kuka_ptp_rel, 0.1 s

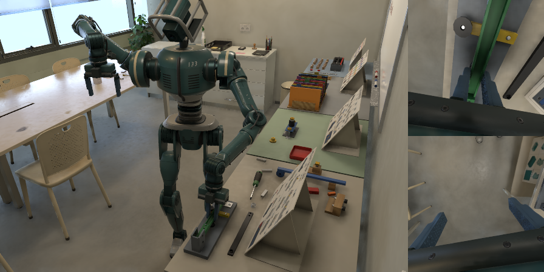R joints -20 138 37 107 -45 84 -142, 390 -253 485, 0 0 -100, 0 100 0, 110. L joints 55 27 -68 61 -122 69 -163, 586 213 63, 18 -5 -98, 24 97 0, 21. Torso joints 494. Base. Camera 1547 382 925, -87 -17 -46, -18 98 -3

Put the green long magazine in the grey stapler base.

L: PTP_REL {A1 0.24, A2 -0.51, A3 0.01, A4 -1.02, A5 0.13, A6 -0.15, A7 -0.49}
L: GRIP(11.7)
